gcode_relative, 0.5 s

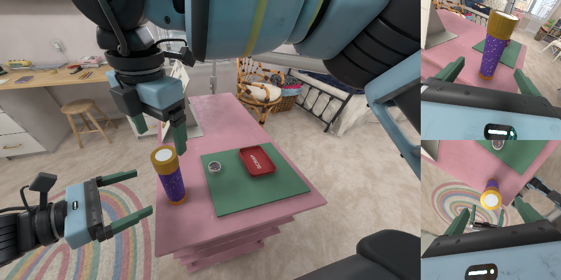R 476 21 248, 4 2 -100, -73 -68 -4, 100. L 449 102 118, 35 -89 -28, -93 -37 2, 110. Base. Head -15 42. Camera 242 -21 435, 72 -19 -67, -26 -97 0

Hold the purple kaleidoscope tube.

T1 G91 G1 X0.7 Y1.3 Z-0.8 A-1.6 B1.6 C-6.0 S99.6
T2 G91 G1 X1.9 Y-6.9 Z-6.1 A-1.3 B-1.7 C-1.7 S110.0
